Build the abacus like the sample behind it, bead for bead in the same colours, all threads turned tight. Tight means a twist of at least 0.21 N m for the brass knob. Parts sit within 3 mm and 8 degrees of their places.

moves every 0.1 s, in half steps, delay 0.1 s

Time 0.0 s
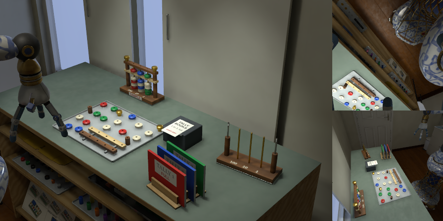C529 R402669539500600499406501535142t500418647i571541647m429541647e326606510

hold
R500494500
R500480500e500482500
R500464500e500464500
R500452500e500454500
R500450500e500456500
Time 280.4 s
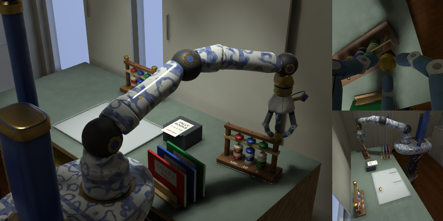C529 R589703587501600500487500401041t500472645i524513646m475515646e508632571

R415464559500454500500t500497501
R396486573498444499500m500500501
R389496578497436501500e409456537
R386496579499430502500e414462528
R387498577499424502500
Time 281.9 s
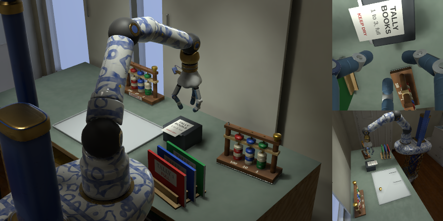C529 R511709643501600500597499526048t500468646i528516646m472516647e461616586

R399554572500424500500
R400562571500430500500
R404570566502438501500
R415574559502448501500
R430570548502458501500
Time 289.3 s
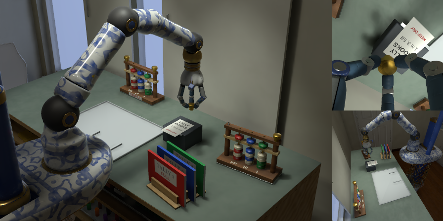C529 R524705637499600500412499548022t500481646i516510645m485509645e464609592

R600468420501452498500
R600474422499456497500
R591484429498464499500
R579496438500472500500
R553514458500482500500
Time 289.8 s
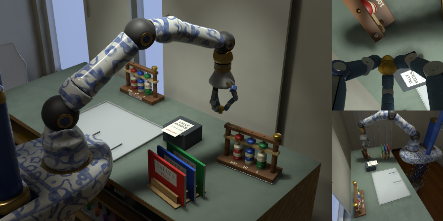C529 R548699618499600500401499514022t500481646i516510645m485509645e477617582

R529528477
R510522494499498497500
R503508499
hold
hold
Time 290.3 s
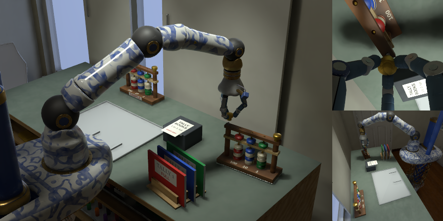C529 R551703614500600500401500510022t500481646i516510645m485509645e480620581

R499504502500488500500
R497508501500474500500
R498512499500468500500
R498510499500470500500
R498510499500482500500
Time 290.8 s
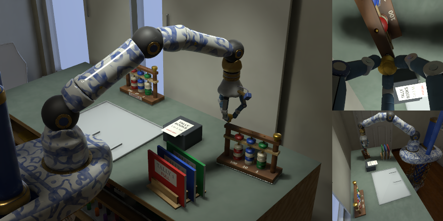C529 R551705615500600500400500493022t500481646i516510645m485509645e480620580

R500508500
R500508500
R500508500
R500508500
R500506500
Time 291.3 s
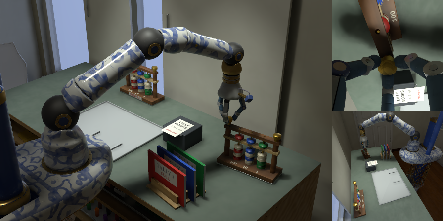C529 R551708615500600500401500488022t500481646i516510645m485509645e481621580

R500504500
hold
hold
R500504500500530500500
R500504500500566500500e492500519
R500504500500596500500
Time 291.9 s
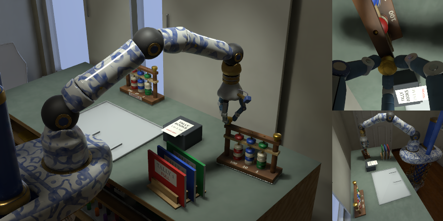C529 R551708615500600500400500509021t500481646i516510645m485509645e480621581

R502504501500612500500
R502504501501622503500
R502504501501626503500i478486486m523486485
R502504501499626502500
R502504501500624500500
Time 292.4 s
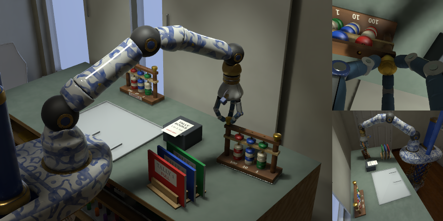C529 R551708615500600500449500586021t500481646i516509645m485510645e479621586

R502504501500624500500
R502504501500622500500
R503504499501624503500
R503504499502626501500e493510526
R503504499500626500500
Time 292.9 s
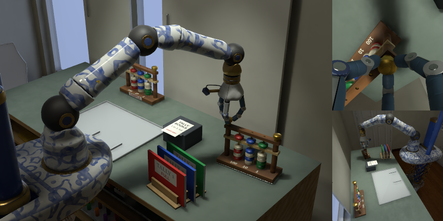C529 R551708615500600500562500579021t500480646i517509645m486510645e476623592

R503504499500624500500i477488486m521486486
R503504499500624500500
R503504499500624500500
R503504499500624500500
R503504499502624501500
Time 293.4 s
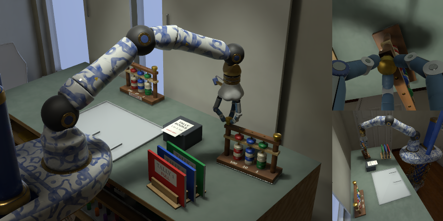C529 R551708614500600500598500481021t500480646i517509645m485509645e474625597

R503504499500624500500
R503504499500626500500e491516525
R501504498500624500500
R501504498500624500500
R502504501499624502500t500520490
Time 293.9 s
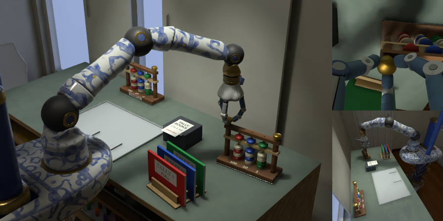C529 R551708614500600501539501408021t500480646i516509645m485509645e473627601

R502504501499624502500
R502504501500624500500
R503504499500622500500
R503504499500606500500
R503504499499586502500e496518516
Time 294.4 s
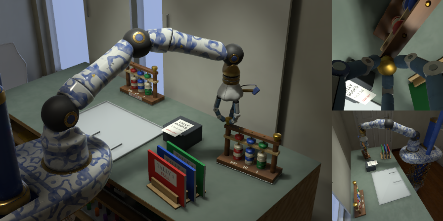C529 R551708614500600501437501423021t500480646i516509645m484509645e471630605

R503504499499552502500
hold
hold
hold
R500500500
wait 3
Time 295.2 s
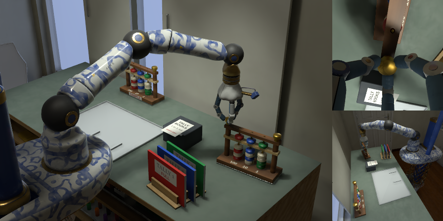C529 R551708615500600500416500445021t500481646i516510645m485509645e470632607

R500500500
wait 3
R503502499500498500500t500513494i484490491m516489490
R503504499500492500500t500504499i495497498m505497498
R503504499500466500500t500499500i501500500m499500500
R503504499500436500500t500498500i501500500m499501500
R503504499501406498500t500498500i502500500
R502500501501388498500t500498500i502500500m500501500
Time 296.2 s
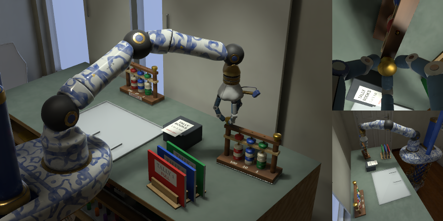C529 R551709614500600500431500427026t500479646i517511645m482510646e471632606

R500498500500380500500t500496500i505502500m497503499
R502498501498376499500t500495500i505503501m495504500
R500500500501378498500m494503500e504490489
R500498500501378498500i503502501m497502501
R500498500500378500500t500499501m499500501
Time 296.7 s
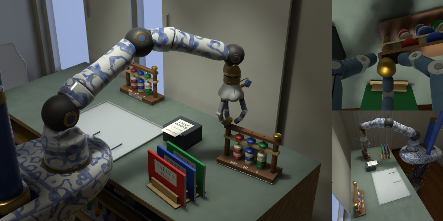C529 R551709615500600500539500408038t500473646i522513646m476514646e473628602

R500498500500378500500
R500500500500378500500
R498498499501378498500
R500500500500378500500
R500498500500378500500
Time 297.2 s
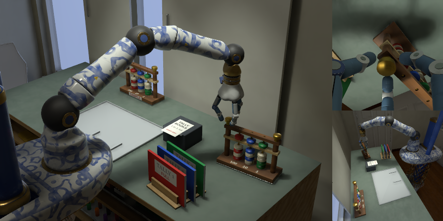C529 R551708615500600500600500493039t500472647i524514646m476514647e475624596

R500498500500378500500
R498498499500378500500e506492485
R500500500500378500500
R499500502500378500500
R500498500501378498500
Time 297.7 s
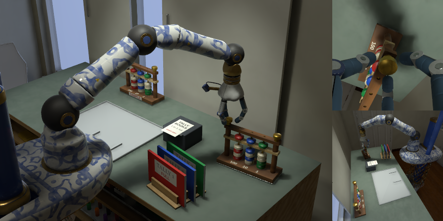C529 R551708615500600500552500585039t500473647i524514646m476514647e477623592

R498498499501378498500
R500500500500380500500
R500500500500380500500
R500498500500376500500
R498498499500378500500
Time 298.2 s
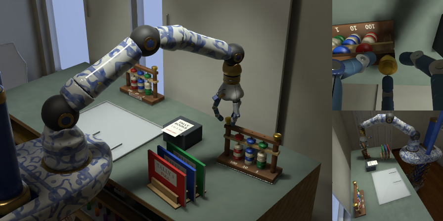C529 R551708615500600500448500586039t500473647i524514646m476514647e479621585

R500498500501378498500e506498485
R500498500501380498500
R500498500500396500500
R500500500500416500500
R500500500500450500500
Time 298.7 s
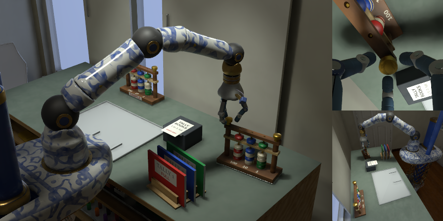C529 R551708615500600500400500502039t500473647i524514646m476514647e481621581

hold
hold
hold
R500500500500502500500t500504500i498498500m503498500
R500500500500504500500t500506500i496497500m505497500
R502500501500506500500t500506500
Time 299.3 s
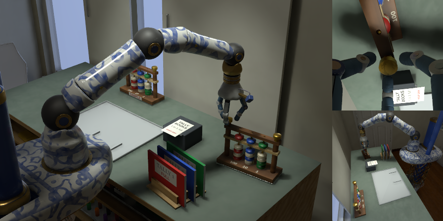C529 R551708615500600500401500487038t500473647i524514646m476514647e481621581

R502500501500510500500t500506500i496498500m505497500
R500500500500534500500i496498500m504498500
R500500500500562500500t500501500i499500500m501499500
R500500500500590500500t500504498i495497498m506497497
R500500500500608500500t500509496i490494495m511494494
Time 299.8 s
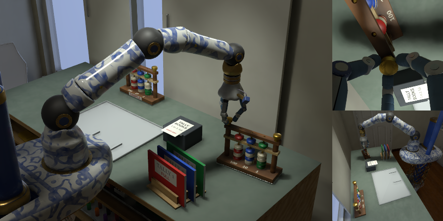C529 R552708615500600500402500520026t500480647i520511647m482511647e480622583

R500500500500614500500t500510496i488493494m512493494
R500500500500618500500t500510495i486494493m511493494
R498498499499618502500i485494493m511492494
R499498502499618502500m510492494
R499498502500616500500t500511495i485494493m512492494
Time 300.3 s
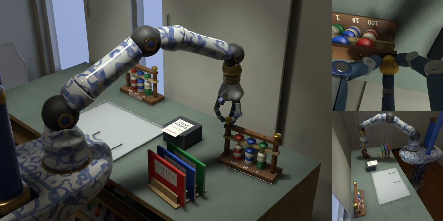C529 R552708614500600500467500594023t500482646i519510646m484509646e478622588

R499498502500618500500t500512494i483493492m513492493e488504526
R500498500500618500500t500513494i483493491m514492492
R501498503500618500500
R501498503500618500500
R502498501502618501500
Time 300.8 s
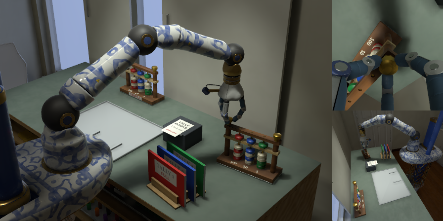C529 R551708614500600500557500582022t500482646i518509646m484509646e476623592

R502500501502616501500
R500500500500616500500
R502500501500616500500t500514493i482492491m515492492
R502500501500616500500e492514523
R503498499500618500500
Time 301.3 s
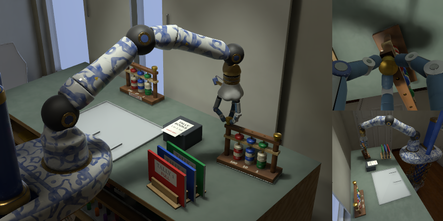C529 R551708615500600500600500492022t500482646i518509646m484509645e474625597

R503498499500618500500
R503498499500616500500
R504498497500618500500
R504498497500618500500
R502498496500618500500
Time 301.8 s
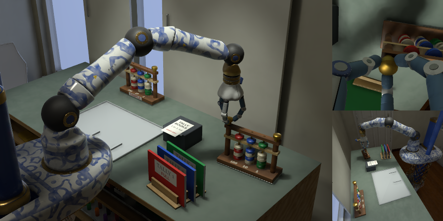C529 R551708615500600500543500410022t500482646i518509646m484509646e473628602

R503498495499618502500
R503498495499618502500e497518519
R503498495500618500500
R503498495498614499500i484492491
R501498494499602502500
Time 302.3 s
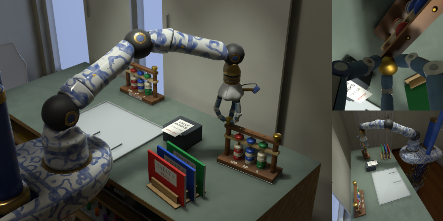C529 R551708615500600501443500418022t500482646i517510646m483509646e471631606

R501498494499582502500
R501498494500548500500
R501498494498518499500
hold
hold
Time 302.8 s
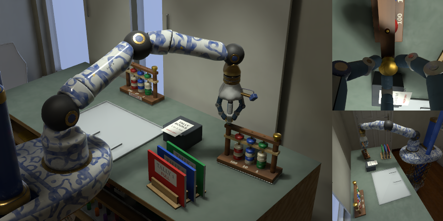C529 R551708615500600500407500464022t500482646i517510646m483509646e471633608

R500500500500500500500
hold
Rt500513494i484490491
R499498497
Rt500511495i486491492m514493493
R500498496500498500500t500505498i494496497m506497497
R501498494500494500500t500500499i500501500m500501500
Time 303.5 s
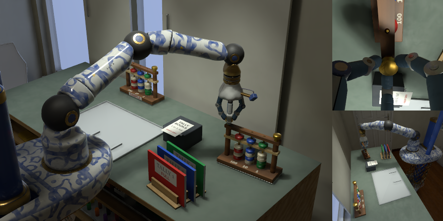C529 R551708615500600500407500464023t500482646i518510646m483509646e471633608

R501498494500470500500t500499500i501501500m499501500
R500498496500442500500t500499500i502501500m499501500
R499500497498414499500t500498500i503501500m500501500
R500500500499396497500t500496499i504502500m498502499
R500500500501388498500t500493500i504502501m496504500
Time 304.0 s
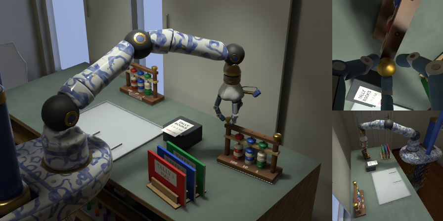C529 R552708615500600500433500426029t500478646i520512646m480510647e471632606

R499498497500384500500i504502501
R500498500500382500500e502490488
R500500500500380500500
R499500502500382500500
R500498500501382498500
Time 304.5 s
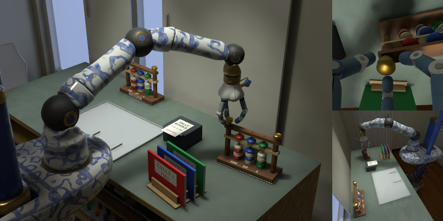C529 R552708615500600500541500409040t500472646i524514647m476514646e473628602

R500498500501384498500
R500500500500384500500
R501500498500384500500
R500500500500384500500
R498498499500382500500e505492487
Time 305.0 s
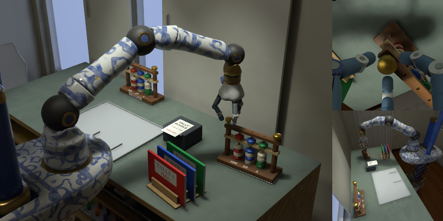C529 R552708615500600500599500490040t500472646i524514647m476514646e475625596

R500498500500384500500
R500498500501384498500
R500500500501384498500
R498500499500382500500
R499500502500382500500
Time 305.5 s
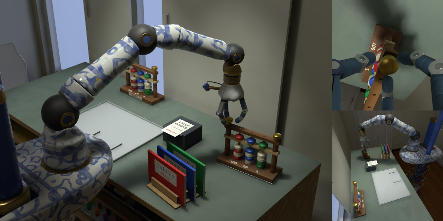C529 R552708615500600500559500581040t500472646i524514647m476514646e477622592

R500498500500384500500
R500498500500384500500
R500500500500384500500
R500500500501382498500
R500498500501382498500e503496486
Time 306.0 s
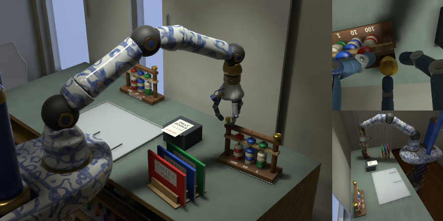C529 R552708615500600500459500591040t500472646i524514647m476514646e479621586

R498498499500384500500
R499500502500384500500
R500500500501384498500
R500498500501396498500
R498498499500414500500
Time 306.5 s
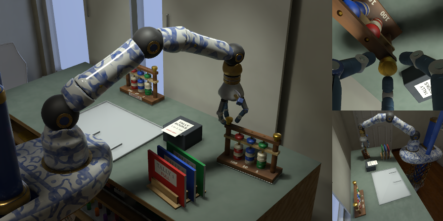C529 R552708615500600500402500522040t500472646i524514647m476514646e480621583

R501500498500446500500
R500500500500476500500
hold
hold
R502500501500504500500t500501500i498499500m501499500
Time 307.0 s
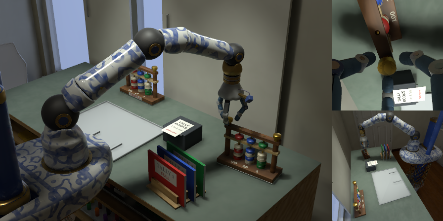C529 R551708615500600500401500489040t500472646i524514647m476514646e481621580

R502500501500506500500t500507500i495497500m504498500
R502500501500506500500t500510500
R500500500500510500500t500505500i495497500m504498500
R500500500500534500500t500504500i496497500m504497500
R500500500500562500500i497498500m504497500
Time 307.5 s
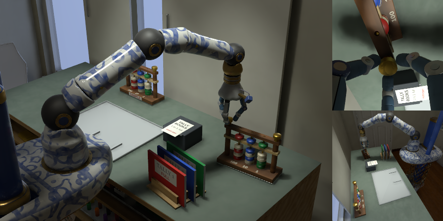C529 R552708615500600500400500501027t500479647i518511647m480512647e481622581

R499500502500588500500t500503499i496498498m504498498
R499500502500606500500t500510496i486493493m512493494
R500498500500616500500t500516492i479489487m519489489
R500498500500616500500t500514493i481490489m516490491
R500498500499616502500t500512494i482492490m514490492
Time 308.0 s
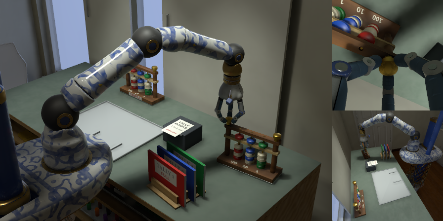C529 R552708615500600500440500580022t500482646i518508646m484511646e479621585

R502498501499616502500i483493491m513490492
R502498501500616500500t500511495m513490493e490506526
R502498501500618500500m512491493
R502498501500618500500
R503498499500616500500
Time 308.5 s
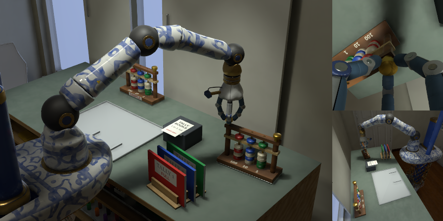C529 R552708615500600500529500596022t500482646i518508646m483510645e477623590

R503498499500616500500
R503498499500618500500
R503498499500618500500
R503498499500616500500
R504498497500616500500
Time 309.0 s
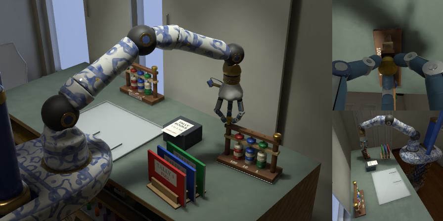C529 R551708615500600500599500513022t500481646i517508646m483510645e475624596

R504498497500616500500e492512523
R502498496500618500500t500513494i482494491m513491493
R502498496500616500500
R502498496500616500500
R502498496499618502500
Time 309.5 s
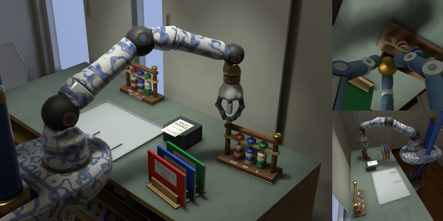C529 R552708615500600500562500422022t500481646i517508646m483509646e473627601

R502498496499618502500
R502498496500616500500
R502498496500616500500
R500498496499616502500i485493492m514492493
R500498496499616502500e494518519
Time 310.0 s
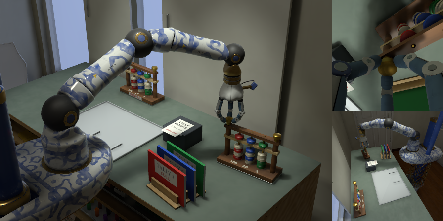C529 R552708615499600501463500407022t500481646i516509646m482509646e472630604

R501498498498614499500
R501498498498600499500
R501498498500580500500
R501498498500548500500t500512494m514492492
Ri486492493m514492493
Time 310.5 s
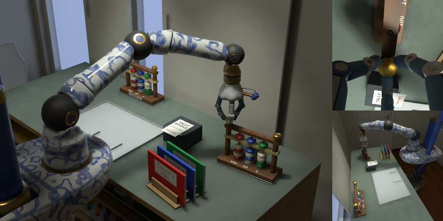C529 R552709615500600500408500460022t500482646i516510646m482510646e471633607

Rt500511495
hold
Rt500508496i489493494m511494495
R499498497500498500500t500503499i496498499m504498499
R499498497500490500500t500499500i501500500m499500500
R501498498500466500500t500499500i501501500m499501500
R500500500500438500500t500499500i502501500m499501500
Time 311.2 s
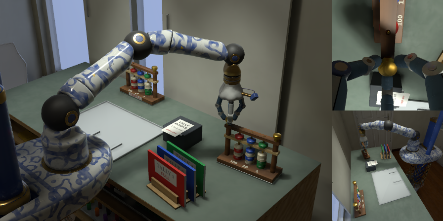C529 R552708615500600500409500458024t500481646i516510647m480510646e471633607

R500500500500412500500t500498500i502501500m499502500
R500498500500394500500t500494500i506503500m496503500
R500498500500386500500t500492500i506503500
R498500499501382498500t500494500e502490492
R498500499501384498500m499501500
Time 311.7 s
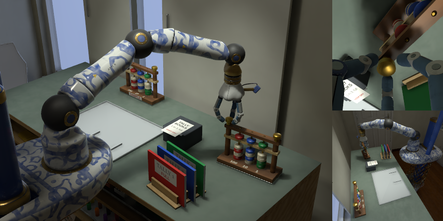C529 R552708615499600500465500406035t500475646i521513646m476513647e473630604

R500498500501384498500
R500498500500384500500
R500498500500382500500
R500500500500384500500
R500500500501384498500
